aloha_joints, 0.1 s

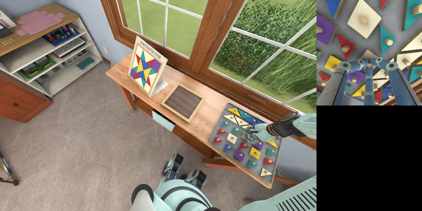R joints 14 33 103 5 34 -24, 456 -121 31, -1 0 -100, 99 12 -1, 8, tips 0 -12 147, 10 6 147, -11 6 146. Torso joints 150. Base. Camera 33 247 689, 35 27 -90, 60 -80 0
[0.241, 0.572, 1.791, 0.079, 0.593, -0.426, 0.05, 0.000, -0.012, 0.147, 0.010, 0.006, 0.147, -0.011, 0.006, 0.146, 0.150, 0.000, 0.000, 0.000]

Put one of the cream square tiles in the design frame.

[0.243, 0.533, 1.793, 0.076, 0.629, -0.423, 0.00, 0.000, -0.006, 0.144, 0.004, 0.002, 0.143, -0.003, 0.002, 0.142, 0.150, 0.000, 0.000, 0.000]
